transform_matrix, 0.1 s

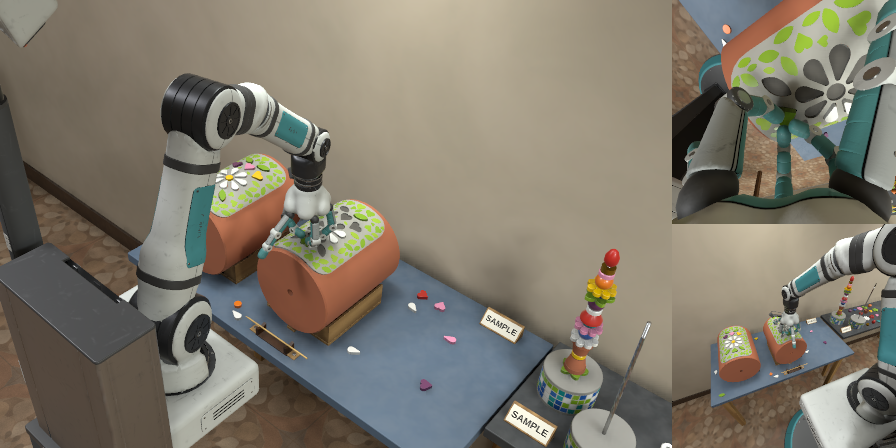R 516 105 246, 0 0 -100, 13 -99 0, 11, tips 0 -14 132, 113 -36 129, 8 11 133, -8 11 133, -113 -37 129. Base. Camera -457 -771 1298, 61 50 -61, 66 -75 4
matrix: 0.991 0.134 0.000 0.516 0.134 -0.991 0.000 0.105 0.000 0.001 -1.000 0.246; gripper: 0.011; thumb: 0.000 -0.014 0.132; index: 0.113 -0.036 0.129; middle: 0.008 0.011 0.133; ring: -0.008 0.011 0.133; little: -0.113 -0.037 0.129
base: 0.000 0.000 0.000

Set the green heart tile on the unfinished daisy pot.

matrix: 0.991 0.134 0.000 0.516 0.134 -0.991 -0.001 0.105 0.000 0.001 -1.000 0.239; gripper: 0.003; thumb: 0.000 -0.009 0.132; middle: 0.005 0.007 0.133; ring: -0.005 0.007 0.133
